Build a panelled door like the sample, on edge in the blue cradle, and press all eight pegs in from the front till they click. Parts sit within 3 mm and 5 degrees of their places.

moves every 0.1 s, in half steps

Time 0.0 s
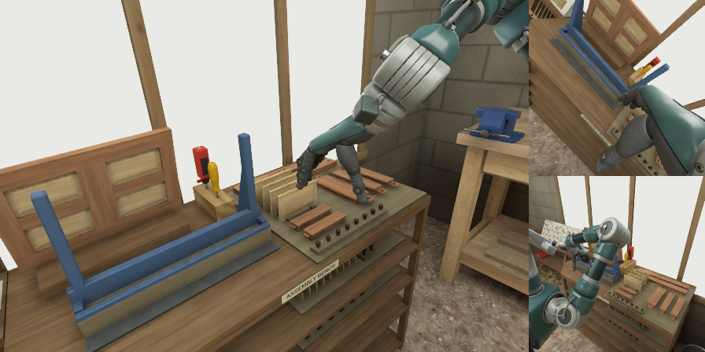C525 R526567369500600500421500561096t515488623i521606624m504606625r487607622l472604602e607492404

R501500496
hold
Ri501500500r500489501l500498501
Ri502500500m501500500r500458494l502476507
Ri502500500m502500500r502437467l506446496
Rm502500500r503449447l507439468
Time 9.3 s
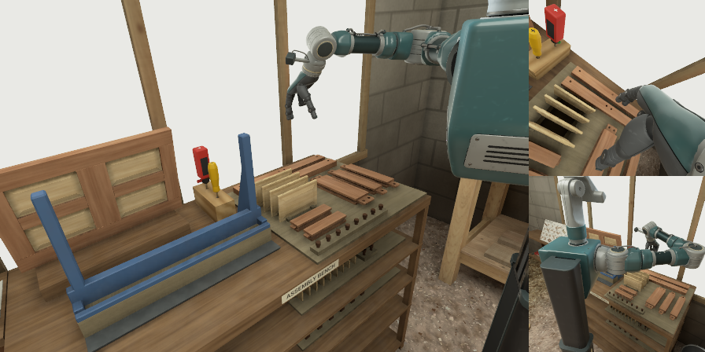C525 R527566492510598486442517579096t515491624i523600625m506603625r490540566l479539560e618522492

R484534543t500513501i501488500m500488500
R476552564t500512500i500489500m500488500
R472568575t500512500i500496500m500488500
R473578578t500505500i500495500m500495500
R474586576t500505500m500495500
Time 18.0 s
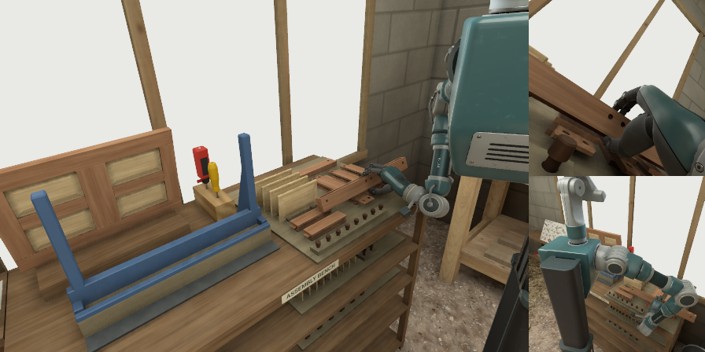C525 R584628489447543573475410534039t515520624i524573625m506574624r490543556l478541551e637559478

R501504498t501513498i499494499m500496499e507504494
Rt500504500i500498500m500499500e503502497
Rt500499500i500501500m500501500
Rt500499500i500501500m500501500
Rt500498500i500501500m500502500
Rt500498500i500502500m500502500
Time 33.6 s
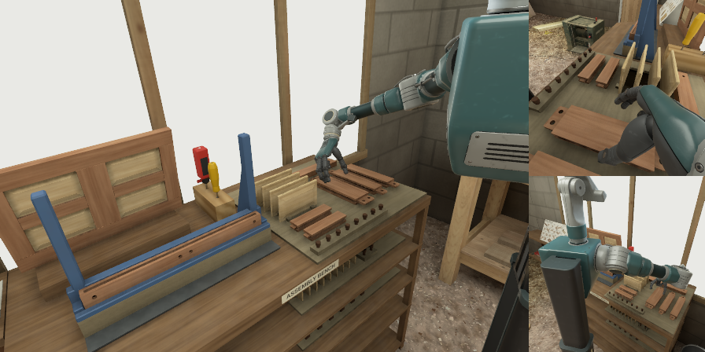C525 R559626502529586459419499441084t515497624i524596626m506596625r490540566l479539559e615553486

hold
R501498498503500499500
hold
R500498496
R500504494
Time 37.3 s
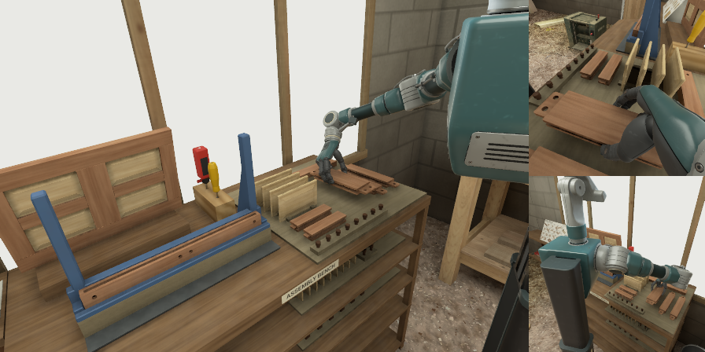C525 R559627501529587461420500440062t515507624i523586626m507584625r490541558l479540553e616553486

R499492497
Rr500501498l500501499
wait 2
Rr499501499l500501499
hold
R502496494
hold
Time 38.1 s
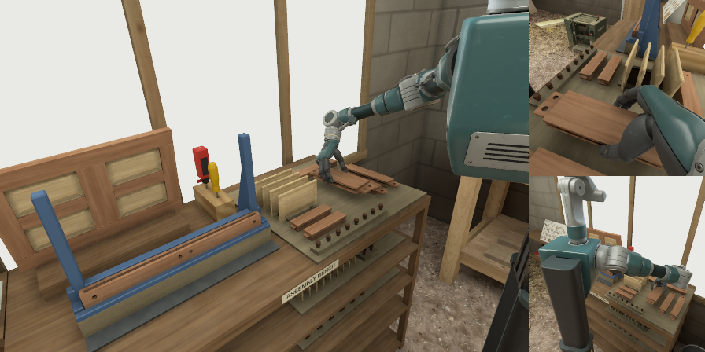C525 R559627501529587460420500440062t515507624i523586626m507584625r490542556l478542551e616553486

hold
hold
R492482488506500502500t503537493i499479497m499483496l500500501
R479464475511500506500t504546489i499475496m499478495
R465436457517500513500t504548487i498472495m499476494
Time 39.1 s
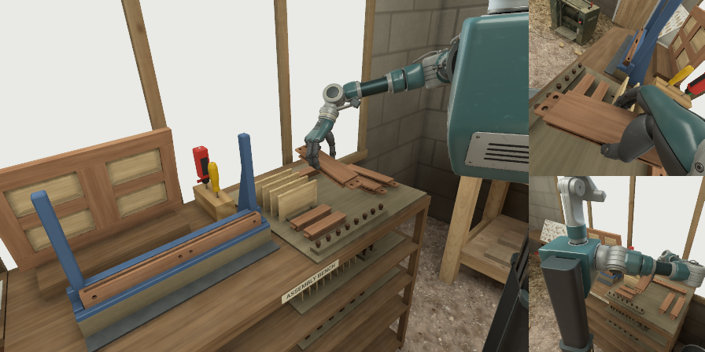C525 R542601481511598485420500440061t514508624i523585625m507583625r490543556l478542551e632537487

R440416405524500522500
R441420401525500520500
R437426400526500521500e467504509
R433432398526498522500
R432436398526498522500
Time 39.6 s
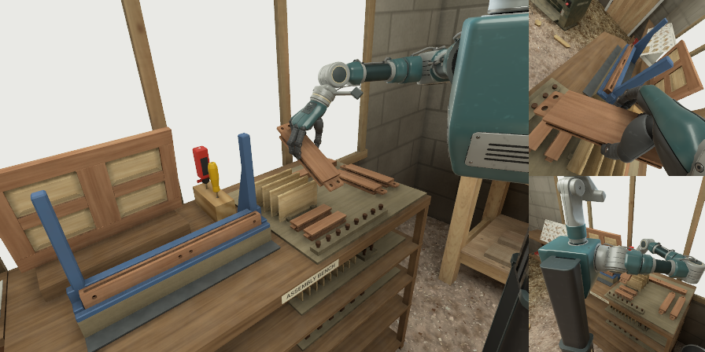C525 R525582458492599510420499440061t514508624i523585625m507583625r490543556l478542551e625537489

R430442397526500522500
R425450397526500522500
R421456398528500523500
R416464398530500524500
R411472401530498524500
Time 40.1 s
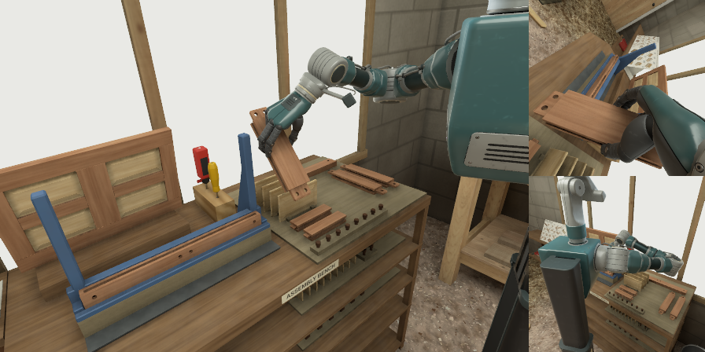C525 R503569432473590533421498439061t515508624i523585625m507583625r490543556l478542551e590549486

R408482404530498524500
R404492409530500524500e368514431
R397504415530500524500e383510424
R393516421530498524500e401512422
R391532432530498524500e419516420
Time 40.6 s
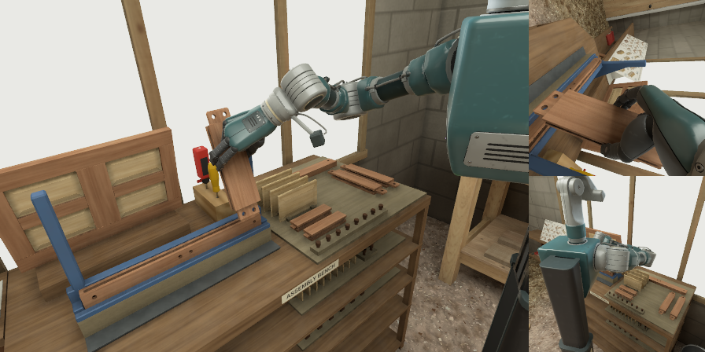C525 R476567410456571555421498438061t515508624i523585625m507583625r490543556l478542551e556553467

R389542442530498524500e434518424
R392552453526498521500e446518427
R400556465523498519500e459518433
R425546478518500515500
R451534488512500509500
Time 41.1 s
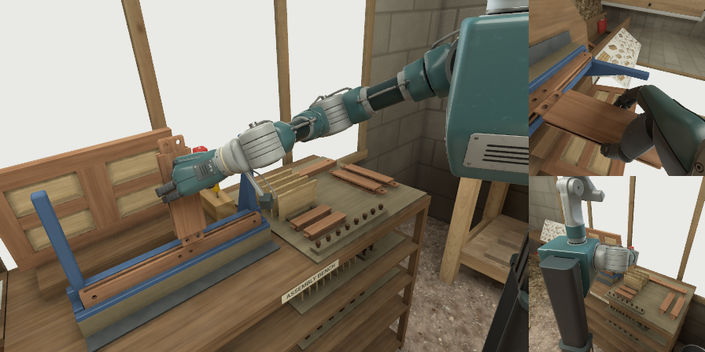C525 R451577400445550567422498438061t515508624i523585625m507583625r490543556l478542551e542557449

R478518496507498505500
R495508502
hold
hold
hold
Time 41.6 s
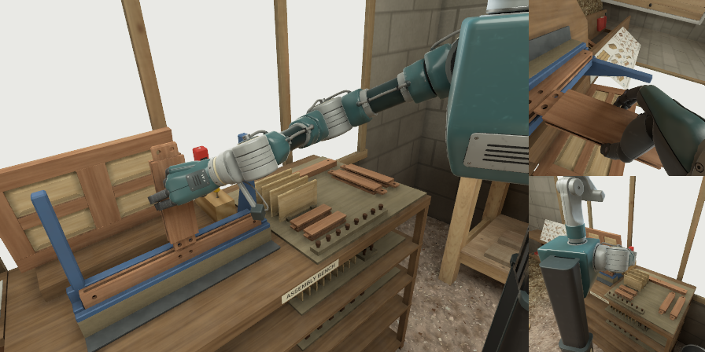C525 R446581399444545569422498437061t515508624i523585625m507583625r490543556l478542551e542558447

hold
hold
R500500500
hold
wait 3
R500500500502500501500
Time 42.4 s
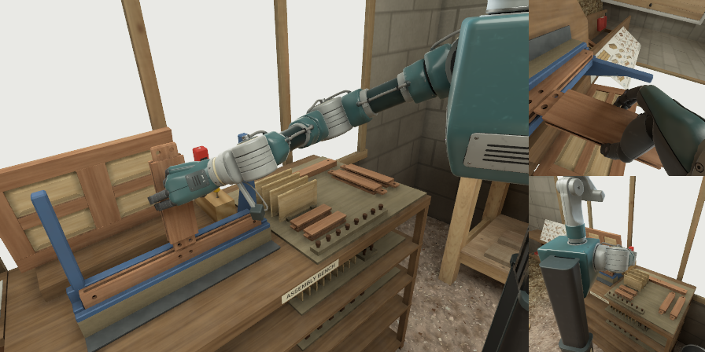C525 R446581399444546569422498437061t515508624i523585625m507583625r490543556l478542551e542558447

R497502503506500502500
R494504504507498503500
R493504502
R495504502
R497504501
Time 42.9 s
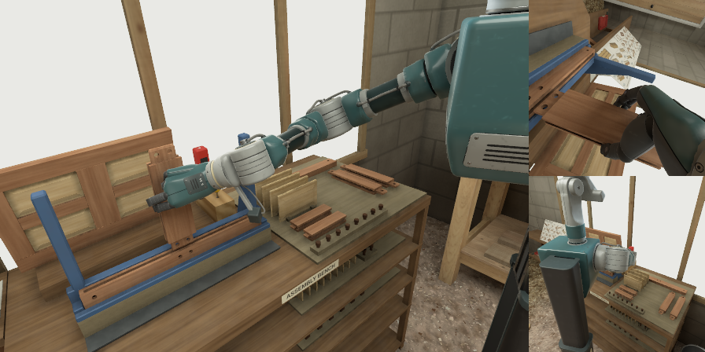C525 R444582401443542570423500437061t515508624i523585625m507583625r490543556l478542551e542558447

R498504499
R498504499
R496504499
R498506499
R500506500
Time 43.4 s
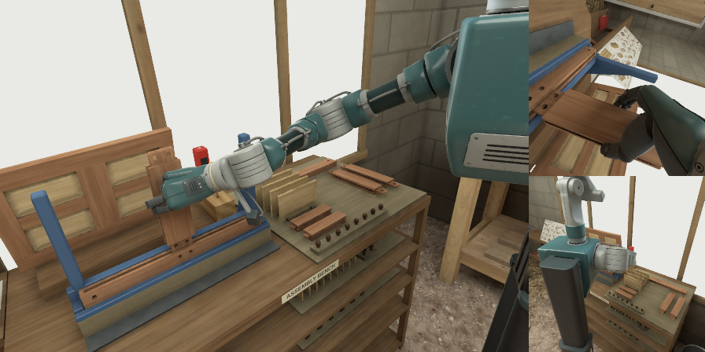C525 R443584401442542570423500437061t515508624i523585625m507583625r490543556l478542551e542559446

R503506499
R503508497
R504510495
R503510497
R503508497
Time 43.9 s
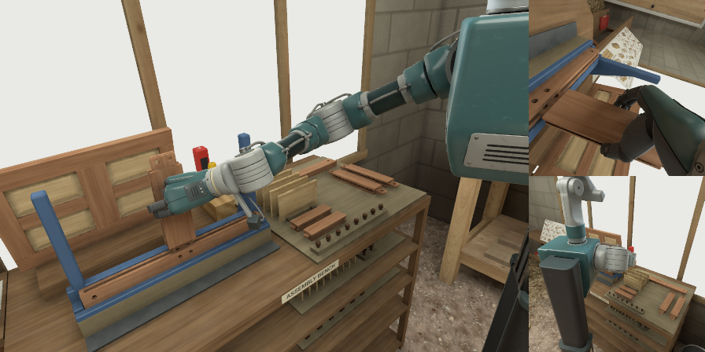C525 R443587401443542570423500437061t515508624i523585625m507583625r490543556l478542551e542560446

R503504499
hold
R501498498
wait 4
R501496496
Rt502547487i499473496
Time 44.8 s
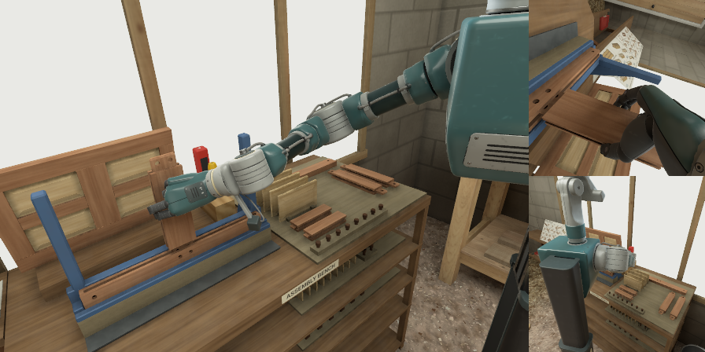C525 R443587401443542570423500437061t515508624i523585625m507583625r490543556l478542551e542560446

hold
hold
R503502499
R503506499
R503512499
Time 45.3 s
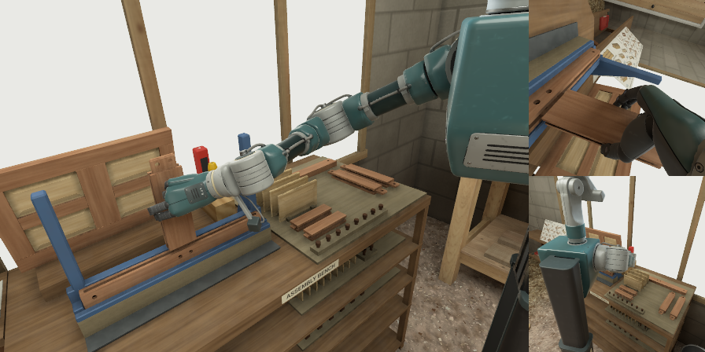C525 R443588401442542570423499437061t515508624i524586626m507583625r490543556l478542551e543561446

R503514499501502498500
R501514496
R501510498t502536493i499479498m498482496
Rt500513499i500493500m499494499
R503500499t500499500i500501500m500501500
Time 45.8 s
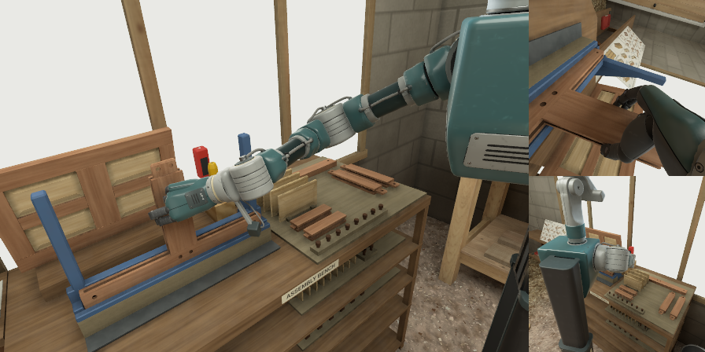C525 R443591401443543570422500437063t515507624i524586626m507584625r490543556l478542551e543562445

Rt500499500i500501500
Rt500499500i500502500m500502500
R503500499t500499500i500502500m500502500
Rt500495500i500505500m500505500r500499501l500499501
Rt500490500i500510500m500511500r500500503l500500503
Ri500510500m500512500r500499504l500499504
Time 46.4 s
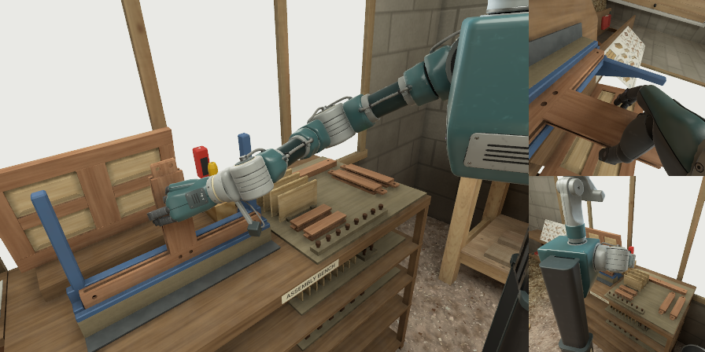C525 R443591401443543571422500437082t515498624i524596626m507594625r490543558l478542553e543562445

Rt500496500i500505500m500506500r500499503l501498506
Ri500499500r500497504
Rt500501500i500497500m500498500r500498504l500500502
Rr500498503l500500502
Rr500500502
R501498496r500500502l501499502
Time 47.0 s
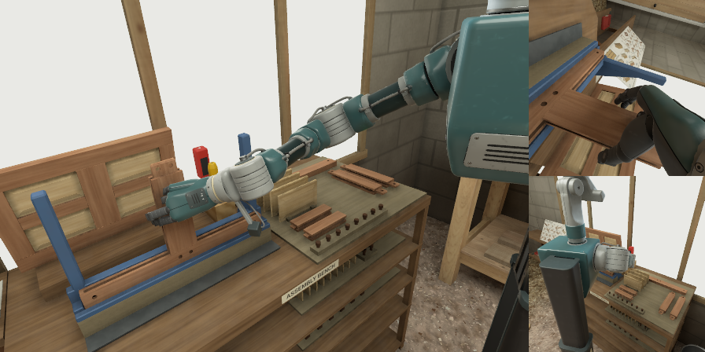C525 R443591401443543571422500437085t515497624i524596626m507596625r490539564l478540559e543562445

R507496492t500501500
R513490483
R521484474r500501501e495496496
R525482469e492494493
R523484472
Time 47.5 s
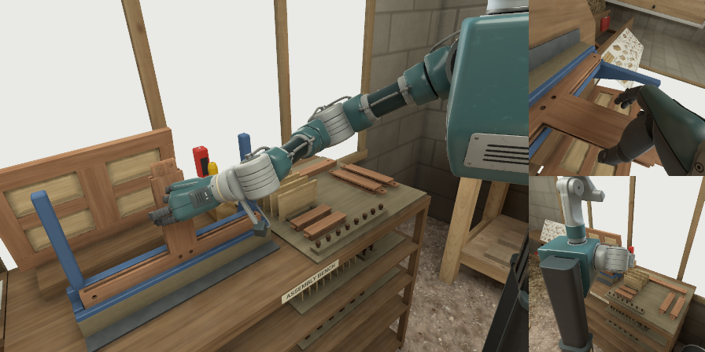C525 R447588397443543570422500437084t515498624i524596626m507596625r490540566l479539560e542561444

R517488478
R509494488
hold
hold
R516498508498500499500t500503500i500498500m500497500
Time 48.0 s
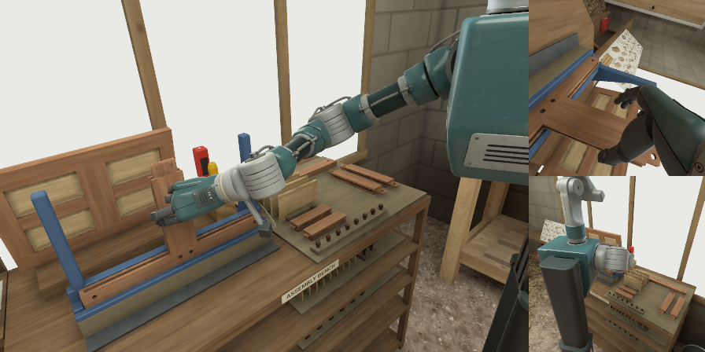C525 R449587394443543571422500437084t515498624i524596626m507596625r490540566l479539560e542561443

R533500521493500495500t500509500i500493500m500491500
R556502544486502491500t500511500i500489500m500488500
R577504563482502485500t500505500i500490500m500495500
R589508576478500483500t500505500i500496500m500496500e575496592
R593510582477500481500i500501500e586488594
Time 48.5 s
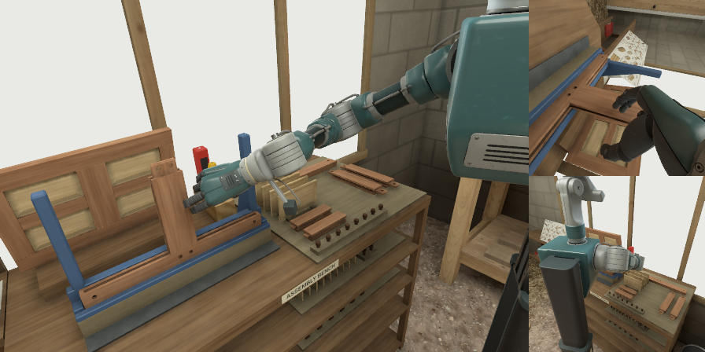C525 R462588404448554566422500438063t515507624i524585626m507586625r490540566l479539560e554563459

R594512586475502480500t501512500i499497500m499493500r500500498l500500498e598484592
R594514584475502480500t500502500i500499500m500499500r500500499l500500499e607480585
R592516586475502480500t501510499i499493499m500495499r500500498l500500498e614472579
R590518585474502478500t500495500i500500499m500502500r500500501l500500501e622462573
R589520587474502478500i500501500e624452561
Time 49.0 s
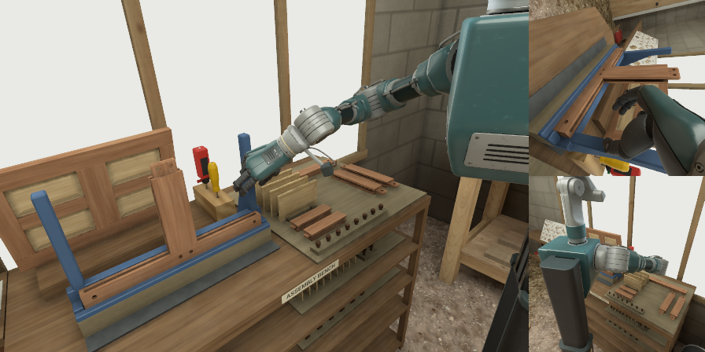C525 R487592427459575551421499438049t515517624i523581625m506581625r490540565l478539558e583556481

R587520586474502479500e626444551
R587522586474502479500
R587522588474500479500
R587522588474500479500
R585524587474502479500
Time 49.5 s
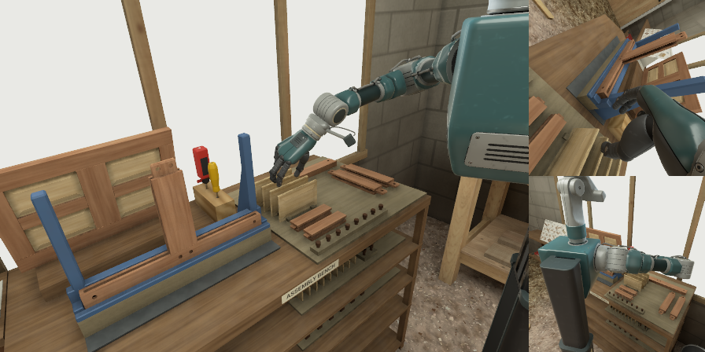C525 R513599452476593529421499439058t515510624i524584625m506584625r490540566l478539560e615541490

R585528587474502478500
R584528589474502478500
R585530587474502479500
R585530587474500479500
R586532585474500479500
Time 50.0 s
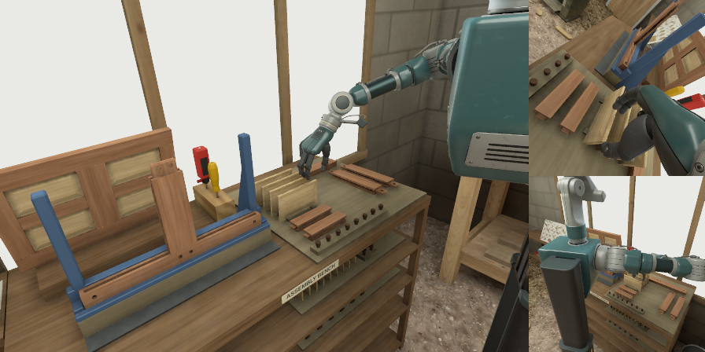C525 R537608475495600506420500440059t515510624i524584625m506584625r490540566l478539560e633531488

R584534585474500479500
R582536584474500478500
R584538585472500477500
R584540585472500477500
R582542584474500479500e457532507
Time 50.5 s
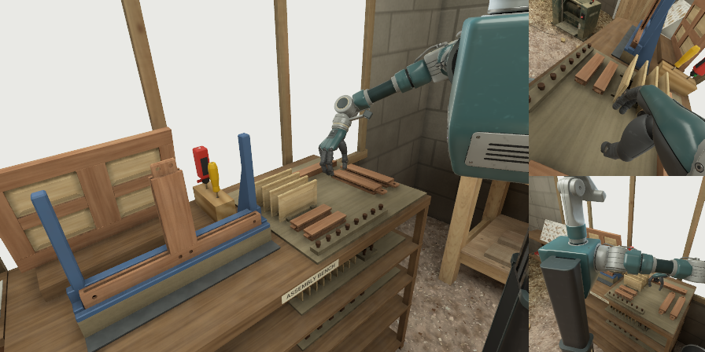C525 R560617497514597480420500440059t515510624i524584625m506584625r490540566l478539560e633534488

R578542578475500480500
R570540571479500482500
R555532553485500484500
R537522533490500488500
R520512514
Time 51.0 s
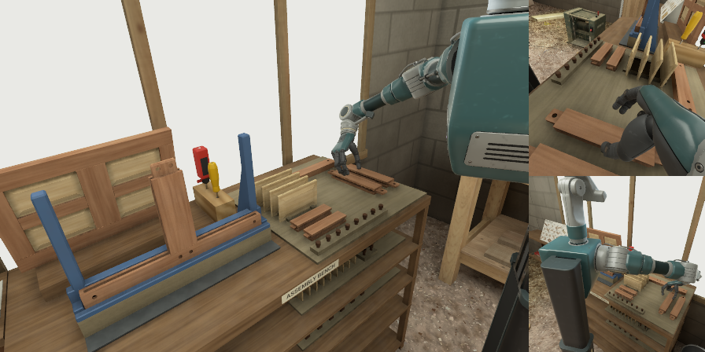C525 R576626513526589463419499441059t515510624i524584626m506584625r490540566l478539560e618544488

hold
hold
hold
hold
hold
R500498496
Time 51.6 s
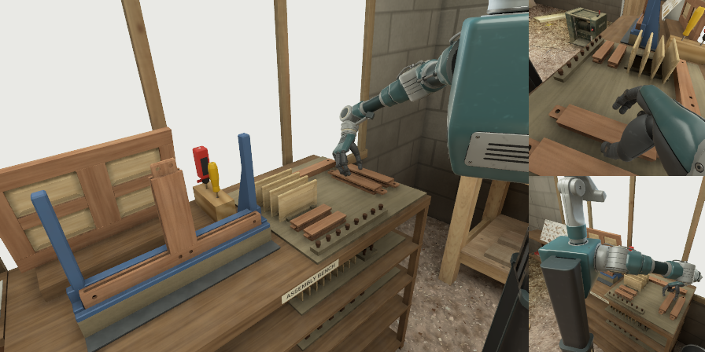C525 R577627514528589463419500441059t515510624i524584626m506584625r490540566l478539560e617545488

hold
hold
hold
R500502494
R500510494
R500520496498500499500
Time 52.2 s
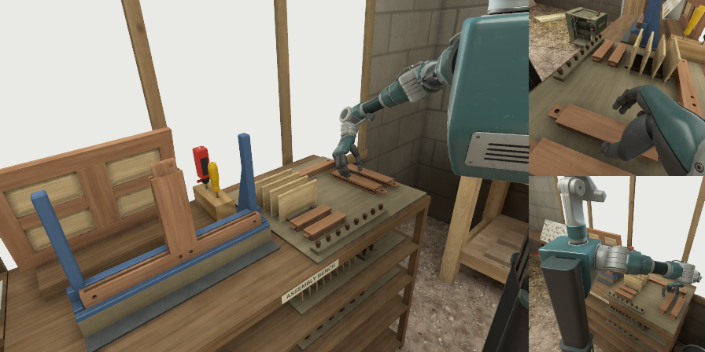C525 R577629514528589463419500441059t515510624i524584626m506584625r490540566l478539560e617546488

R500526496
R500530496499500502500
R501530496
R502524494
R502514494
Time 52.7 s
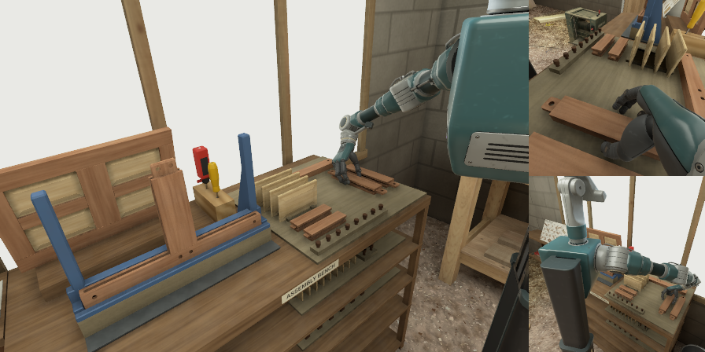C525 R577636514527588462419499441059t515510624i524584626m506584625r490540566l478539560e610553486

R501504496
hold
hold
Rt500503500i500497500m500497500
Rt500505500i500495500m500495500
Rt500505500
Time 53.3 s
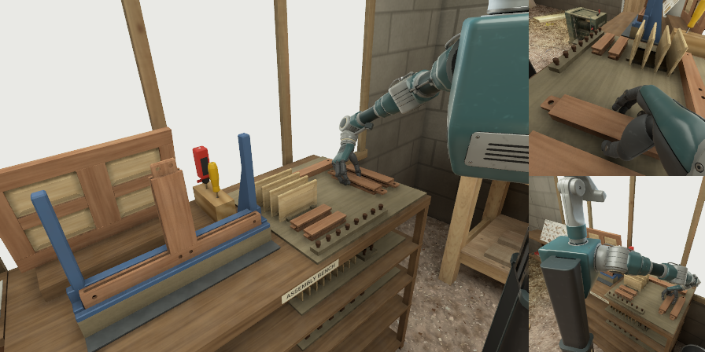C525 R577637514527588462419499441052t515513624i524580626m507581625r490540566l478539560e609553486

Rt500505500i500495500m500495500
Rt500504500i500495500m500495500
Rt500504500i500495500m500495500
Rt500504500i500495500m500495500
Rt500499500i500499500m500495500
Rt500504500i500498500m500499500
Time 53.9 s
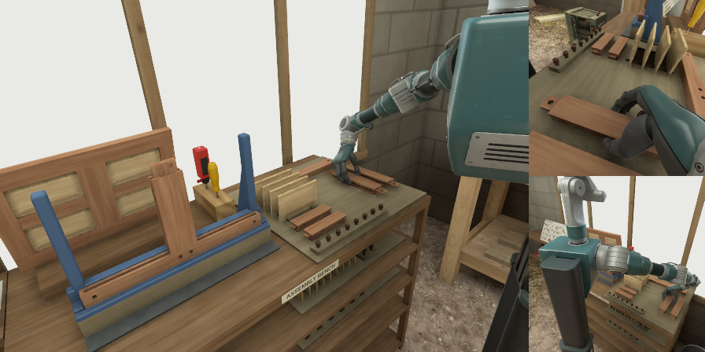C525 R577637514527588462419499441043t515516625i524574626m507574625r490540566l478539560e609553486

Rt501514498i499494499m499495499r500500498l501500498
Rt501524495i499489498m499492497r500500497
Rt502525493i499488497m499489496l501500497
Rt502526493i499485496m500487496r500500497
R500488494t502525494i499485497r500500497l501500497
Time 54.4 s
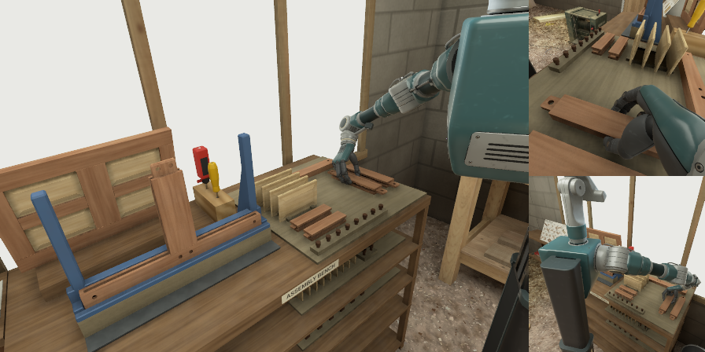C525 R577637514527588462419499441039t515519624i524573625m506573625r490540563l479539557e609553486

R500476494i499486497r500500497
R502462494r500500497l500500498
R501456496m499490498r500501497l500500498
R501458496
R501468496r500501498l500501498
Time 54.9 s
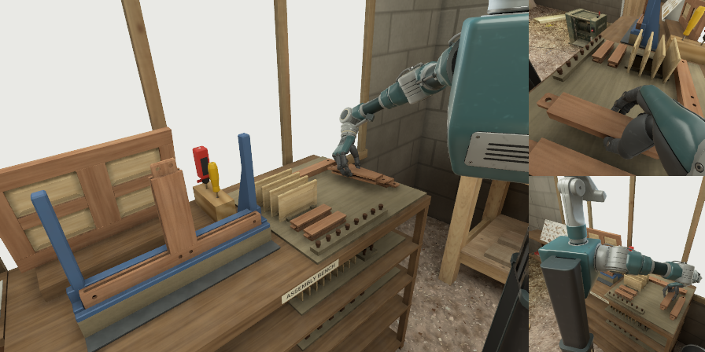C525 R577628514527589462419499441038t515519624i524573625m507572625r490541558l479539553e616547488

R501482496
hold
Rt503526494m499490497r499501499l500501499
hold
R498494493t504531491i498483496m499488496r500501499l500501499
R492482486t506544483i497476493m499481493r500501499e500488504
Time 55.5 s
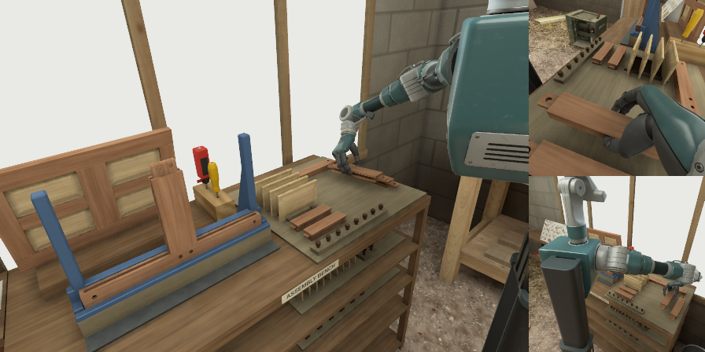C525 R577626513527588462420499441038t515519624i523573625m507572625r490542556l478541551e618546488

R482466478t506545481i497475492m499480492
R466446460502500501500t506547481i498474492m499479492
R453432438503500503500r500501500
R442436416506500507500
R435450399510502508500
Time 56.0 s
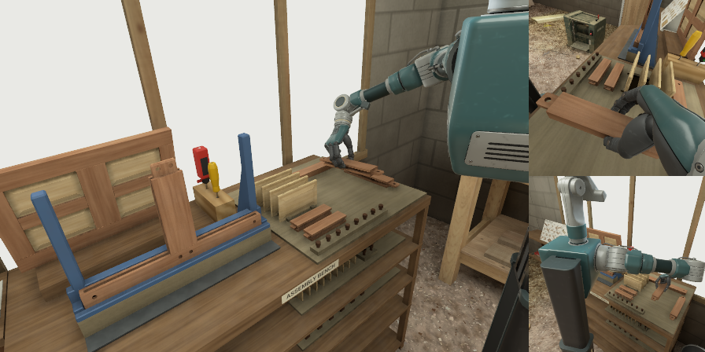C525 R565613499525591466420499440037t515520625i524573625m508571625r490543556l478542551e628536489

R432466389512502509500
R432476385515500512500
R431486382518500515500
R430490380521500518500t507547480
R429492382524500522500e488498504
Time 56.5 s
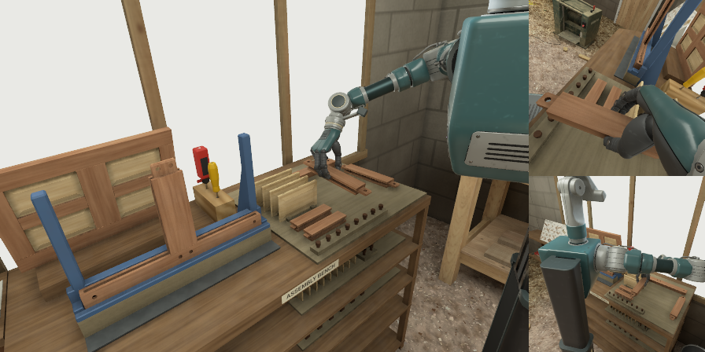C525 R548609473515597479420500441037t515520625i524573625m508571625r490543556l478542551e632532488

R429492386528500523500
R430490397530500524500
R435488405529500526500
R438486415531500526500
R440484420533500527500
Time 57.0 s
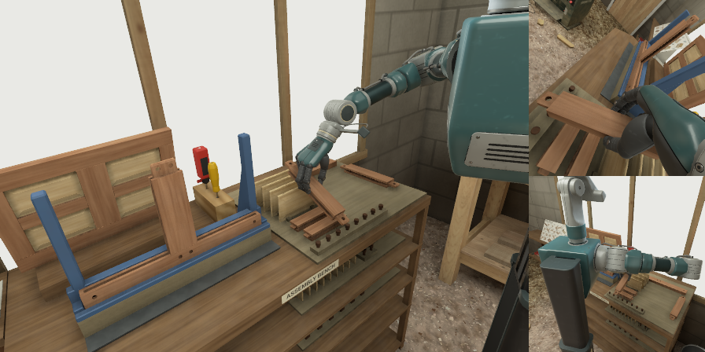C525 R527606447492599509420499440037t516520625i524573626m508571625r490543556l478542551e623536490

R438480426536500529500
R436476436537500531500
R436470444539500532500
R437468451541500532500
R439464458541500532500
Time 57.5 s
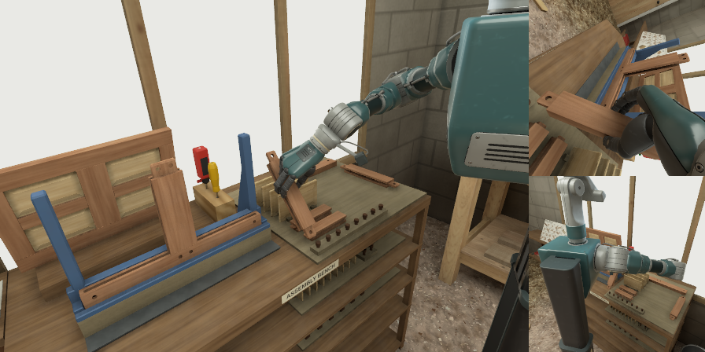C525 R510599433466584542420498440037t516520625i524573626m508571625r490543556l478542551e604550487

R441462465541500532500
R442458472541500532500e429534473
R444458477541500532500
R447456482541500532500
R452456486538500529500
